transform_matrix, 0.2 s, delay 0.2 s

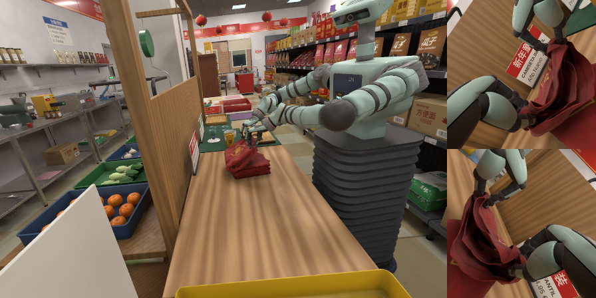R 525 -112 974, 31 1 -95, 86 43 29, 4, tips 11 27 105, 19 42 106, 2 44 107. L 524 2 972, 31 2 -95, -87 42 -27, 0, tips 14 -28 105, 20 -39 105, 4 -39 106. Base. Camera 711 891 1333, -6 -93 -37, -99 11 -10
right matrix: -0.409 0.858 0.310 0.525 0.905 0.426 0.014 -0.112 -0.120 0.286 -0.951 0.974; gripper: 0.004; thumb: 0.011 0.027 0.105; index: 0.019 0.042 0.106; middle: 0.002 0.044 0.107
left matrix: -0.398 -0.865 0.305 0.524 -0.906 0.423 0.018 0.002 -0.145 -0.269 -0.952 0.972; gripper: 0.000; thumb: 0.014 -0.028 0.105; index: 0.020 -0.039 0.105; middle: 0.004 -0.039 0.106
base: 0.000 0.000 0.000

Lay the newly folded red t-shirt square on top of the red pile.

right matrix: -0.416 0.851 0.322 0.518 0.900 0.436 0.011 -0.114 -0.131 0.294 -0.947 0.972; gripper: 0.000; thumb: 0.014 0.043 0.100; index: 0.017 0.033 0.102; middle: 0.004 0.036 0.103
left matrix: -0.387 -0.864 0.322 0.517 -0.910 0.414 0.015 0.000 -0.146 -0.287 -0.947 0.971; thumb: 0.014 -0.042 0.101; index: 0.017 -0.032 0.102; middle: 0.004 -0.034 0.104
